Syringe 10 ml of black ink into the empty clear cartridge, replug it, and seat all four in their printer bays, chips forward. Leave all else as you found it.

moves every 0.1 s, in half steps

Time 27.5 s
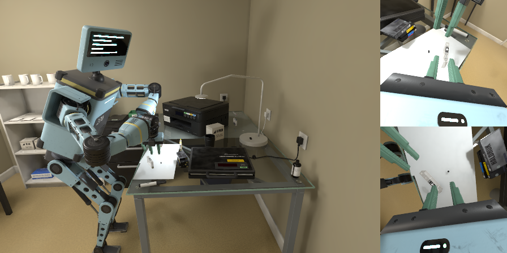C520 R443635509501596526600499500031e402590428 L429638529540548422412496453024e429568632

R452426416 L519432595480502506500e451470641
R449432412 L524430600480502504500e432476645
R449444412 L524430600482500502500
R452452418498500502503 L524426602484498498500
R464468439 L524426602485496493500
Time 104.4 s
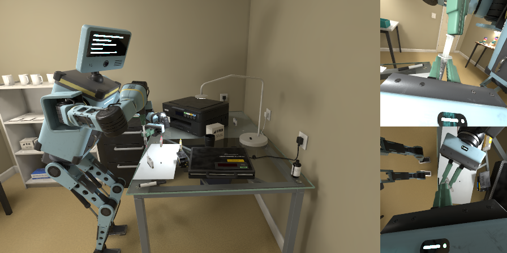C520 R428597523493597525596500527000e421564435 L428612519459501409409500541016e409615634

R498520498
R498520500
R498520500
R498522500
R498522498
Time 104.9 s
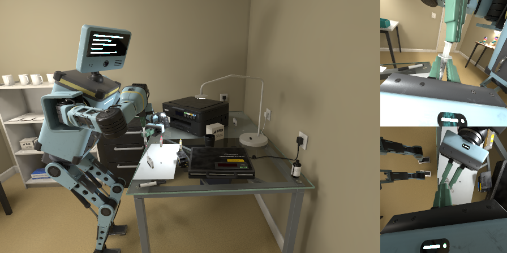C520 R428601523494597525596499527000e421565434 L427612518459501409409500541016e409615634

R498520498
R498520500
R498520500
R498520500
R498520498
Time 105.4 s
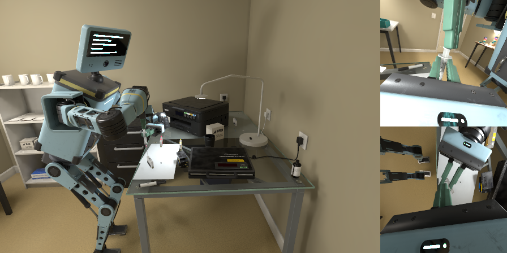C520 R428603523494597525596499527000e421567434 L427612518459501409409500541016e409615634

R498518498
hold
hold
hold
hold
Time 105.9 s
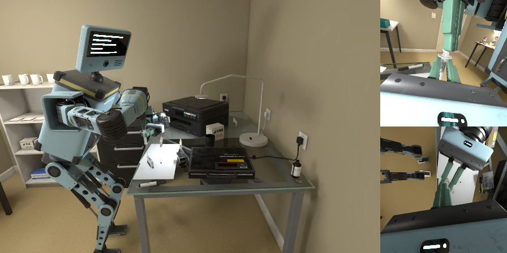C520 R428604523494597525596499527000e421568434 L427612518459501409409500541016e409615634

R498504498
R500496498
R503482488
R507472471 L500500502
R517470446 L498496500
